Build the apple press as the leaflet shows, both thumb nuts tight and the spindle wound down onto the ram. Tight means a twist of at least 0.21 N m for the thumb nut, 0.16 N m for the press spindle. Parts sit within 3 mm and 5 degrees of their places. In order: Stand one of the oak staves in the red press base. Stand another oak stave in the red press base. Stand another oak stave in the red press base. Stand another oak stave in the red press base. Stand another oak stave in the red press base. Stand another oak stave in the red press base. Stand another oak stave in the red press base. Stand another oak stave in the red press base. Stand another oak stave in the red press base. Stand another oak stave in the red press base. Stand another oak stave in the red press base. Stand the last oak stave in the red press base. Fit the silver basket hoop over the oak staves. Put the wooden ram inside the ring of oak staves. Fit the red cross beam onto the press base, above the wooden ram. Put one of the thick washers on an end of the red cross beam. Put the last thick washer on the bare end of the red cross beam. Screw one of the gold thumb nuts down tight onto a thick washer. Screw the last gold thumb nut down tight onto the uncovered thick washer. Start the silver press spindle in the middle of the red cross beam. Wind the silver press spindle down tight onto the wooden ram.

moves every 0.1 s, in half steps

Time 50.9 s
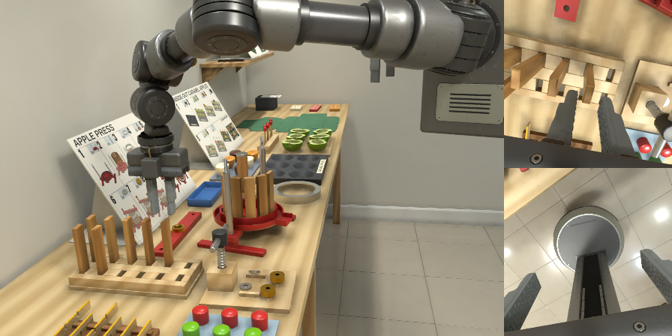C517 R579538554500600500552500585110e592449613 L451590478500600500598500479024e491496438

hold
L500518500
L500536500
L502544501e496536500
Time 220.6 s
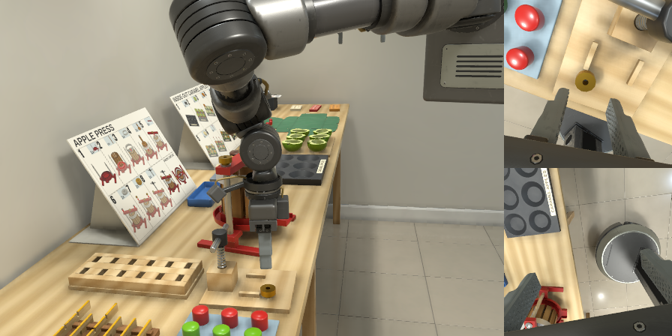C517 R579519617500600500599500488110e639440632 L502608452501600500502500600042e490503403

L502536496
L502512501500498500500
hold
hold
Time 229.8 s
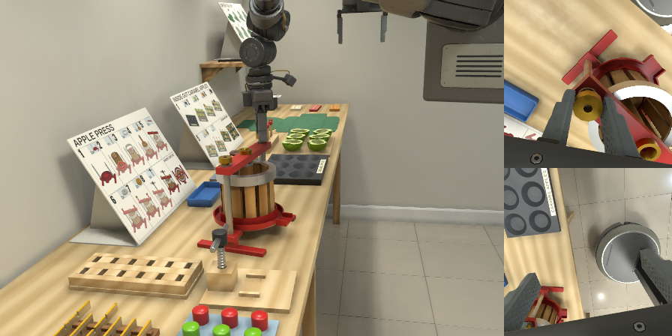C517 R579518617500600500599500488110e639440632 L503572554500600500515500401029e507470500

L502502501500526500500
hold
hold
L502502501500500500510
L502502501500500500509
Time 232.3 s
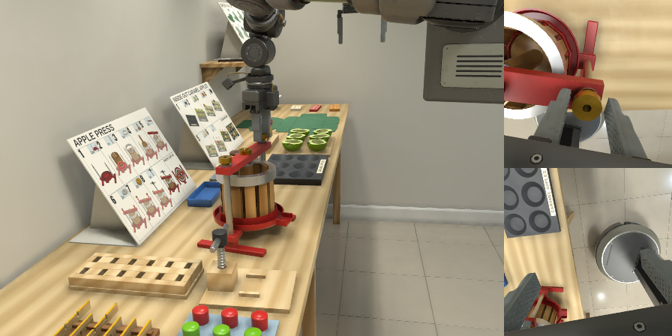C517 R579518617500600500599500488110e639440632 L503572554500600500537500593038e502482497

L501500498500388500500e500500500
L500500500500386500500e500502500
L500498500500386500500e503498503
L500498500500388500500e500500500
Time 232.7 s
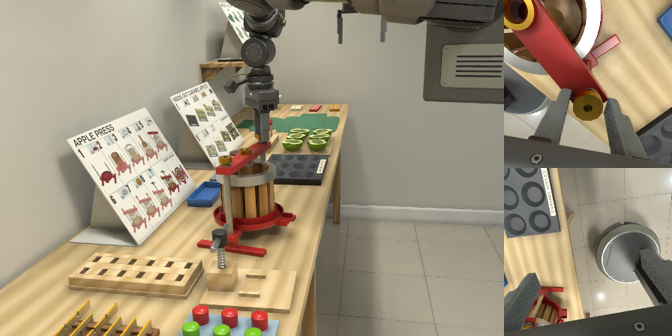C517 R579519617500600500599500488110e639440632 L503572554500600500458500591038e502481497

L500500500500390500500e500498500
L501500498500388500500e500498500
L501498498500386500500e500500500
L500500500500388500500e500500500
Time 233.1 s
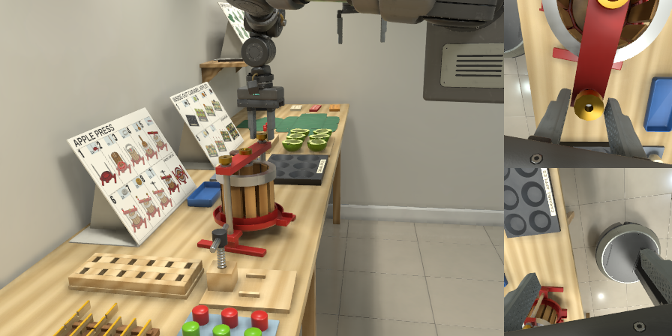C517 R579519617500600500599500488110e639440632 L503572554500600500406500533038e502481497

L500500500500388500500e500502500
L500498500500388500500e500500500
L500500500501394498462e500500500
L500500500501432498500
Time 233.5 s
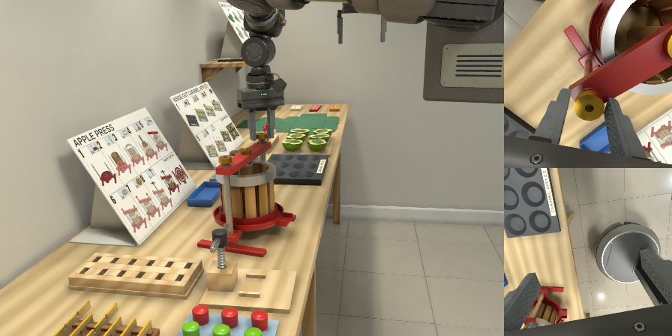C517 R579519617500600500599500488110e639440632 L503572554500600500409500460038e502481497

L501500498500474500500
hold
hold
hold
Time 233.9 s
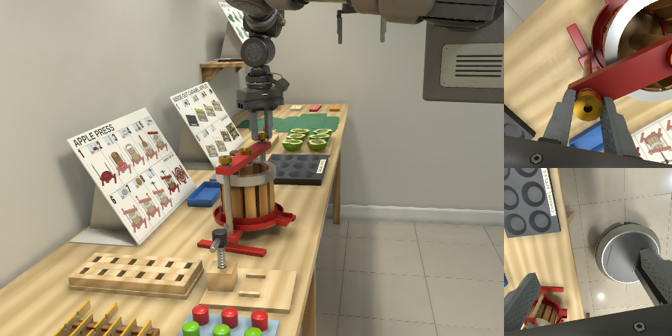C517 R579519617500600500599500488110e639440632 L503572554500600500411500455028e502482497

L502500501500508500500
L502500501500542500500
L502500501500582500500
L502500501500604500500e507472503
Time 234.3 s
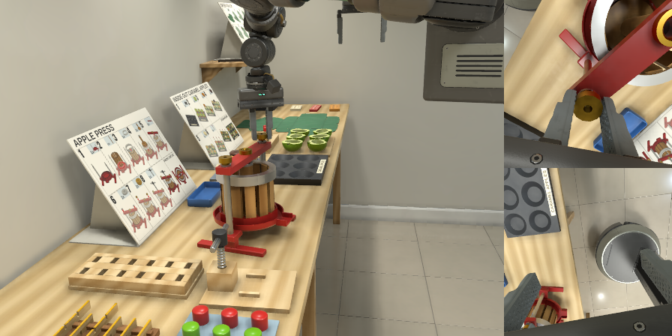C517 R579519617500600500599500488110e639440632 L503572554500600500402500482027e503480497

L502500501500608500500
L502500501500608500500
L502500501500608500500e512472507
L502500501500608500500
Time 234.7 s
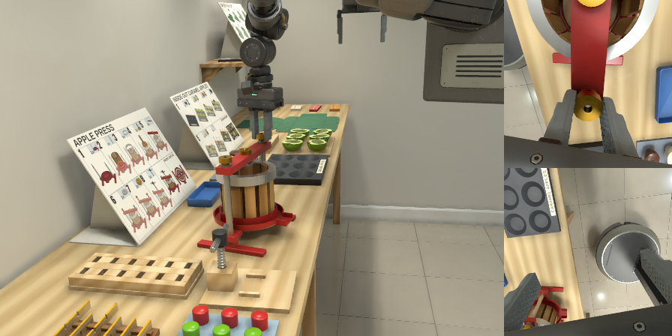C517 R579519617500600500599500488110e639440632 L503572554500600500423500564027e505474498

L502500501500608500500
L502500501500608500500e508486506
L502500501500608500500e502496501
L502500501500608500500e498504499
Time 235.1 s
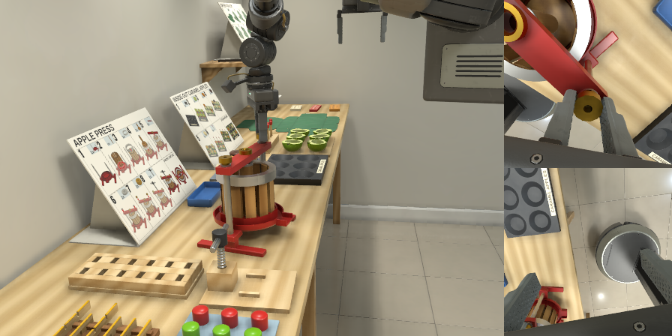C517 R579519617500600500599500488110e639440632 L503572554500600500480500598027e507471499

L502500501500608500500
L502500501500608500500e500500500
L502500501500608500500e496508498
L502500501500606500500
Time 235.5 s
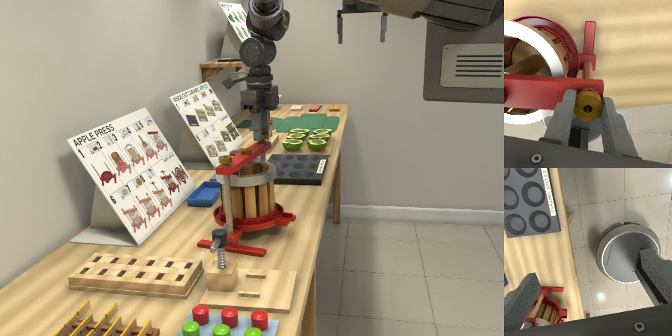C517 R579519617500600500599500488110e639440632 L503572554500600500554500584027e506471499

L502500501500608500500e502498501
L502500501500608500500e498504499
L502500501500608500500e500500500
L502500501500608500500e500500500
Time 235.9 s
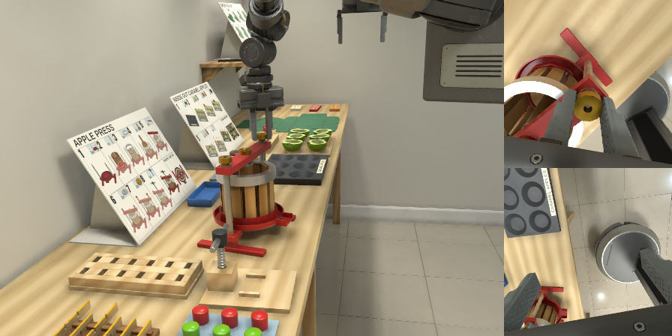C517 R579519617500600500599500488110e639440632 L503572554500600500599500512027e507471500

L502500501500608500500e498504499
L502500501500608500500
L502500501500608500500e500500500
L502500501500606500500e495506496
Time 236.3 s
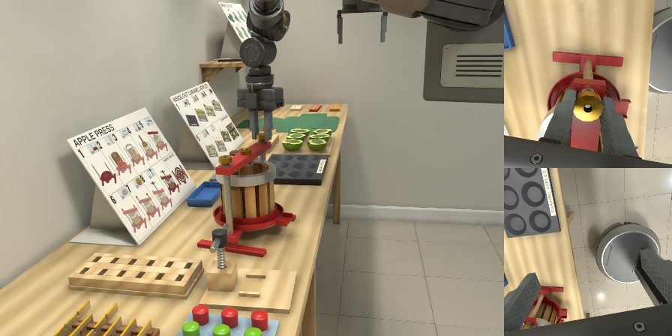C517 R579519617500600500599500488110e639440632 L503572554500600500580500440027e507471500

L500500500500606500500
L500500500500608500500e501496498
L500500500500608500500
L502500501500608500500
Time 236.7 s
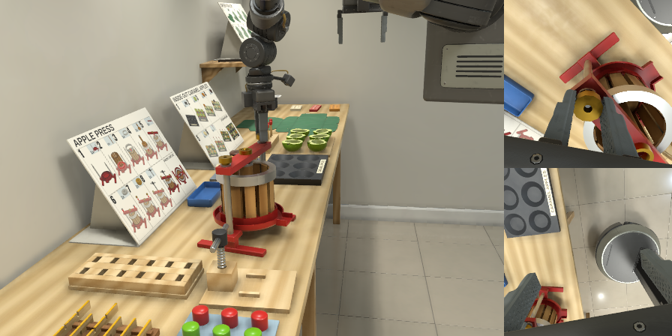C517 R579519617500600500599500488110e639440632 L503572554500600500524500403027e507470500

L502500501500600500500
L502500501500566500500
L502500501500526500500
hold
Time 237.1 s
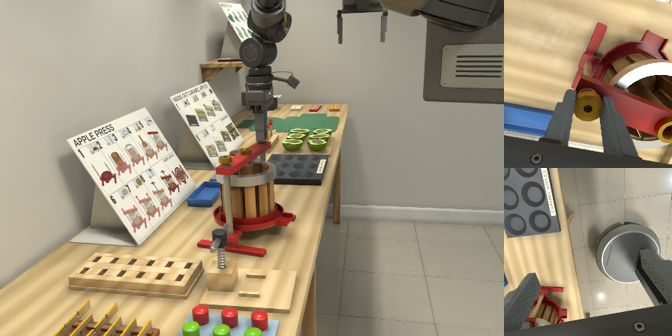C517 R579519617500600500599500488110e639440632 L503572554500600500476500403027e510467501

hold
L500500500500500500511
hold
hold
hold
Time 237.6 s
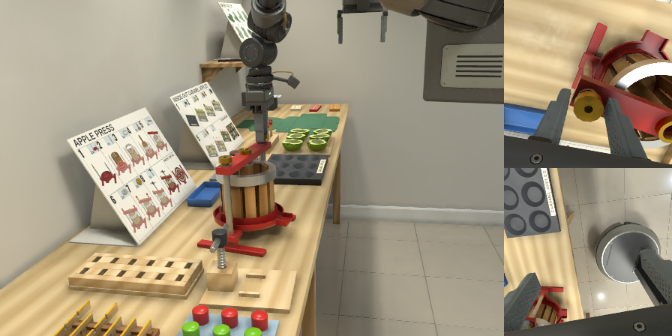C517 R579519617500600500599500488110e639440632 L503572554500600500476500403038e510467501

L500500500500492500500
L500500500500454500500
L500498500500412500500
L499498497500390500500
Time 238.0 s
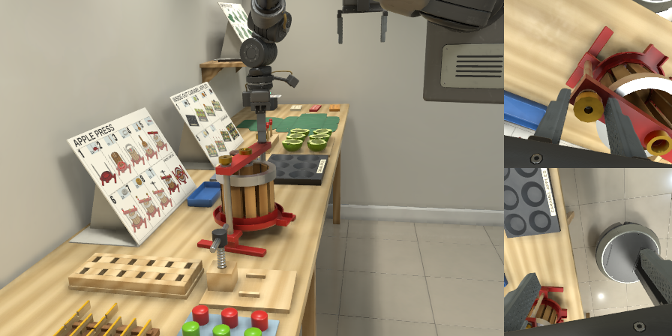C517 R579519617500600500599500488110e639440632 L503572554500600500497500400038e508469501

L499500497500384500500
L500502500500386500500
L500500500500384500500
L500500500500386500500
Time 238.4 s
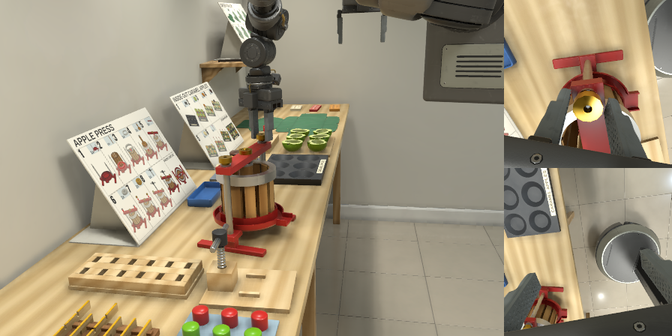C517 R579519617500600500599500488110e639440632 L503572554500600500571500430038e505475498

L501500498500386500500
L500500500500386500500
L500500500499386502500
L500500500499386502500e499514502
